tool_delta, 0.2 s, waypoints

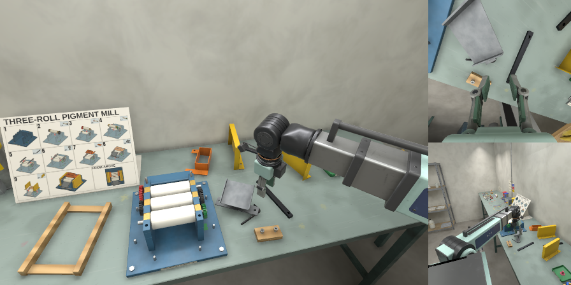R 171 523 494, 10 99 11, 67 -15 73, 40. Base. Camera 648, 1 58 81, 100 -1 0

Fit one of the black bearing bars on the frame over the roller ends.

R480543548512497530500 B500500500
